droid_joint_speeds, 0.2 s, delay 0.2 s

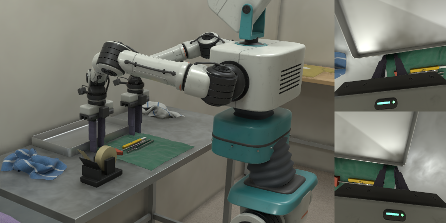R joints 96 6 -118 58 -69 71 46, 569 -66 833, 0 0 -100, 1 -100 0, 29. L joints 101 18 -125 67 -67 66 41, 568 157 833, 0 0 -100, 1 -100 0, 29. Torso joints 336. Base. Camera -536 1354 1446, 53 -80 -28, -82 -57 3

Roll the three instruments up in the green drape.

[-0.01, -0.03, 0.01, -0.02, 0.00, 0.00, 0.01, 0.82, 0.00, -0.03, 0.01, -0.01, 0.00, 0.00, 0.03, 0.82, 0.000, 0.000, 0.000, 0.00]
